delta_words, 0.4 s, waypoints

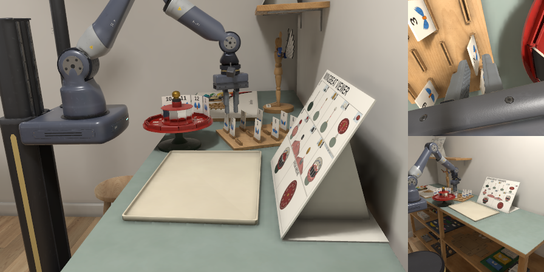R 80 285 1294, 0 100 -1, -97 0 -25, 20. Base. Camera 398, -1 28 96, 100 5 0

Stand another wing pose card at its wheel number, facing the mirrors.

R left 1 down 40 away 7 cw 2 B500500500
